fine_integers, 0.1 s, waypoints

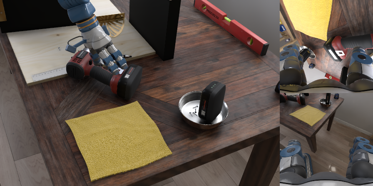R 393 -34 947, 34 81 -49, 94 -33 10, 115, tips 0 -72 116, 15 70 117, -15 70 117. L 297 534 903, 46 -7 -88, -73 54 -42, 115, tips 0 72 116, 15 -71 117, -15 -71 117. Camera 642 -267 1546, -21 72 -66, 95 32 4
39271,-3443,94682,-18701,-14059,-11853,11460,0,-7163,11576,1529,7044,11744,-1529,7044,11744,29669,53397,90308,-12806,24062,-4062,11460,0,7197,11558,1521,-7066,11729,-1520,-7066,11728

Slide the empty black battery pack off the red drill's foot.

39319,-3437,94729,-18704,-14055,-11857,11460,0,-7162,11576,1529,7043,11744,-1529,7043,11744,29793,53934,90237,-11779,24550,-3479,11460,0,7198,11557,1521,-7067,11728,-1520,-7067,11728
